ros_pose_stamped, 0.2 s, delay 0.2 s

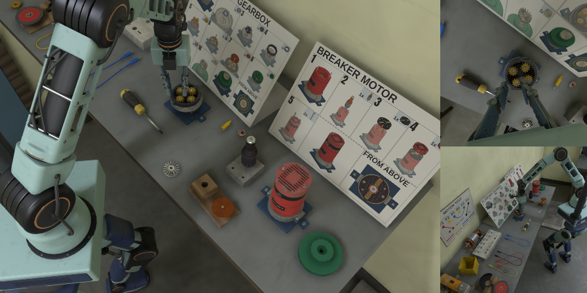R 292 431 98, 0 1 -100, 99 -14 0, 33. Base. Camera 341 -379 1005, 5 55 -84, 99 -10 0
pose: {position: {x: 0.2922, y: 0.4310, z: 0.0977}, orientation: {x: -0.756, y: -0.654, z: -0.002, w: 0.002}}
gripper: {position: 0.0326}
base: {forward: 0.0000, left: 0.0000, turn_left: 0.000}

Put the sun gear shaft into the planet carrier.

pose: {position: {x: 0.2918, y: 0.4317, z: 0.0974}, orientation: {x: -0.756, y: -0.654, z: -0.002, w: 0.001}}
base: {forward: -0.0052, left: 0.0307, turn_left: 0.142}
